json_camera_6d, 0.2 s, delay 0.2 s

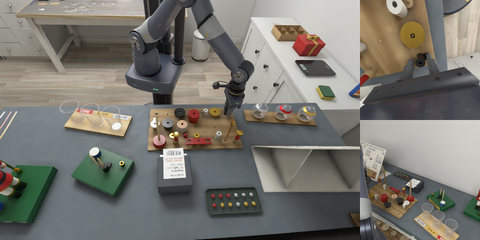R 230 -47 839, -4 61 79, -7 -79 61, 35. Base. Camera 667, 3 -61 -79
{"arm": {"position": [0.230, -0.047, 0.839], "rotation": [-0.997, 0.030, -0.071, -0.067, -0.793, 0.606], "gripper": 0.035}, "base": [0.000, 0.000, 0.000]}

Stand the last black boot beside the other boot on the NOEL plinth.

{"arm": {"position": [0.229, -0.048, 0.838], "rotation": [-0.997, 0.030, -0.071, -0.067, -0.793, 0.606], "gripper": 0.000}, "base": [0.000, 0.000, 0.000]}
